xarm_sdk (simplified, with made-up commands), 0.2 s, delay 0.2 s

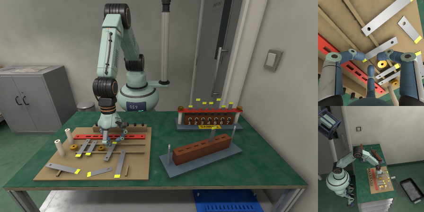R 538 -47 42, 14 -1 -99, 41 -91 7, 31, tips 0 -23 133, 20 12 133, -21 12 132. Base. Camera 1040 156 493, -88 1 -47, 1 100 0
arm.set_servo_cartesian([538.3, -46.8, 41.9, 176.2, -7.0, 24.8])
arm.set_gripper_position(185)
arm.move_thumb(0.0, -23.4, 132.6)
arm.move_index(20.1, 11.8, 132.9)
arm.move_middle(-20.6, 11.6, 132.5)
base.move(0.0, 0.0, 0.0)

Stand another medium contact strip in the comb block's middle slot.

arm.set_servo_cartesian([539.0, -48.0, 21.0, 176.1, -6.7, 24.7])
arm.set_gripper_position(184)
arm.move_thumb(0.0, -23.5, 132.6)
arm.move_index(20.3, 11.8, 132.8)
arm.move_middle(-20.8, 11.6, 132.4)
base.move(-0.1, 0.0, 0.0)
